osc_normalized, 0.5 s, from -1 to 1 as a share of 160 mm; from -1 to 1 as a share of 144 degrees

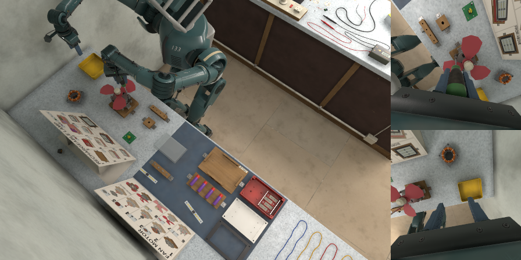R 471 -323 295, 1 0 -100, 18 -98 0, 56. L 388 -50 250, 0 0 -100, 83 -55 0, 29. Base. Camera 599 780 1422, -25 -31 -92, -77 64 0

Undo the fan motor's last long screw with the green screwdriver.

[0.000, 0.000, 0.000, 0.000, 0.000, 0.000, -0.01, 0.004, -0.004, 0.032, -0.001, 0.001, -0.140, 0.98, 0.000, 0.000, 0.000]
